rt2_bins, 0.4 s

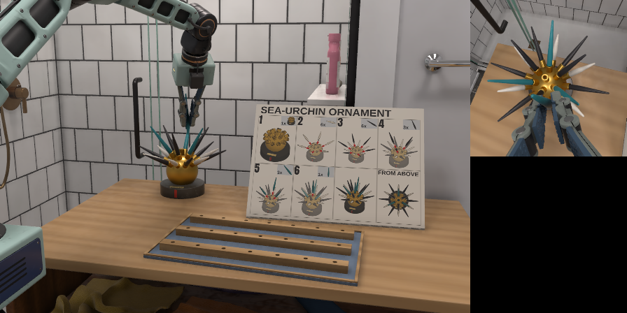R 737 -136 226, 43 24 -87, 49 -87 0, 11. Base. Camera -542 -535 425, 95 20 -22, 21 -98 0

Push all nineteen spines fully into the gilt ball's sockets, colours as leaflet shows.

0 163 151 105 128 129 129 255 128 128 128
